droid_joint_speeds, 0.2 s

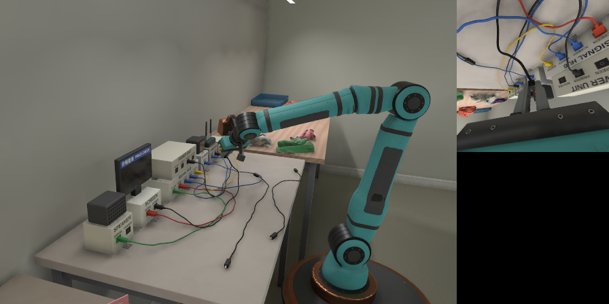R joints -33 -15 122 -47 55 78, 564 164 150, 65 -29 -70, 40 91 -1, 11. Camera -219 1263 602, 54 -78 -31, -81 -58 4

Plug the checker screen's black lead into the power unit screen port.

[-0.07, 0.03, -0.01, 0.16, -0.45, -0.53, 1.00]
